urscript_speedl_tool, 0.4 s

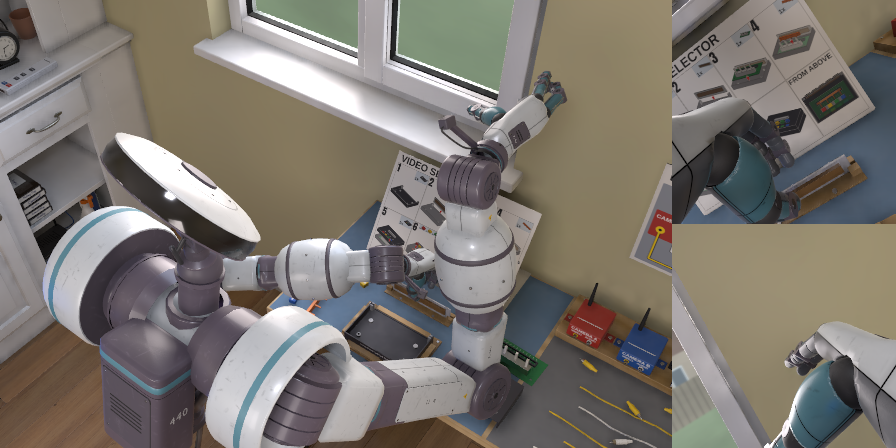R 314 814 1140, 4 26 97, 91 -40 7, 119, tips 21 -14 152, 30 130 154, 6 130 155. L 198 1459 1217, 7 99 11, -61 13 -78, 30, tips 22 -32 153, 34 -84 154, 9 -83 154. Base. Camera 1549, -1 71 71, 100 1 0

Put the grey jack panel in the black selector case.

speedl(in_tool([0.000, 0.000, 0.000, 0.00, 0.00, 0.00]), a=5) # right
rq_move(0) # right
set_thumb([0.000, 0.000, 0.000]) # right
set_index([0.000, 0.000, 0.000]) # right
set_middle([0.000, 0.000, 0.000]) # right
speedl(in_tool([-0.013, -0.012, 0.020, 0.02, 0.01, 0.00]), a=5) # left
rq_move(189) # left
set_thumb([0.000, 0.000, 0.000]) # left
set_index([0.000, 0.000, 0.000]) # left
set_middle([0.000, 0.000, 0.000]) # left
set_base([0.000, 0.000, 0.000])
